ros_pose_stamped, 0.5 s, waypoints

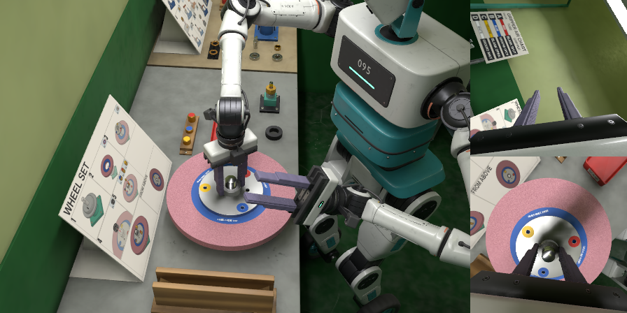R 500 -31 123, 0 0 -100, -100 -4 0, 53. L 550 182 361, 88 -23 43, -45 -4 89, 45. Base. Camera 881 729 1102, -32 -62 -71, -89 46 1
right_pose: {position: {x: 0.5002, y: -0.0306, z: 0.1225}, orientation: {x: 0.722, y: -0.692, z: 0.000, w: 0.001}}
right_gripper: {position: 0.0528}
left_pose: {position: {x: 0.5503, y: 0.1824, z: 0.3608}, orientation: {x: 0.447, y: 0.294, z: 0.567, w: 0.626}}
left_gripper: {position: 0.0451}
base: {forward: 0.0000, left: 0.0000, turn_left: 0.000}

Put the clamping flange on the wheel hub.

right_pose: {position: {x: 0.4993, y: -0.0301, z: 0.1235}, orientation: {x: 0.719, y: -0.695, z: 0.000, w: 0.001}}
right_gripper: {position: 0.0668}
left_pose: {position: {x: 0.5488, y: 0.1828, z: 0.3617}, orientation: {x: 0.447, y: 0.293, z: 0.568, w: 0.626}}
